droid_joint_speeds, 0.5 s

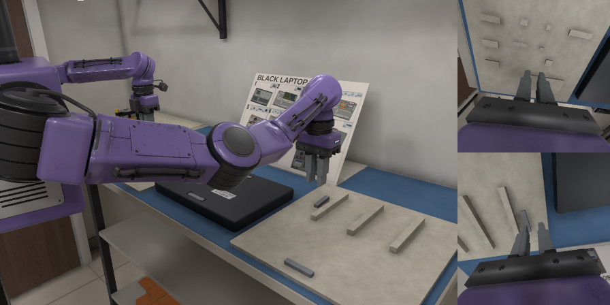R joints 70 9 132 46 4 126 145, 658 -136 69, -1 0 -100, -27 96 0, 20. L joints 82 89 100 125 -52 -114 -91, 392 376 115, 0 1 -100, 26 -97 -1, 16. Torso joints 699. Base. Camera 94 -742 445, 44 83 -35, 87 -48 -4

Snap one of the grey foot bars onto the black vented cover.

[0.03, 0.01, -0.13, -0.10, 0.19, -0.15, 0.06, 0.78, 0.00, 0.00, 0.00, 0.00, 0.00, 0.00, 0.00, 0.83, -0.001, 0.000, 0.000, 0.000]
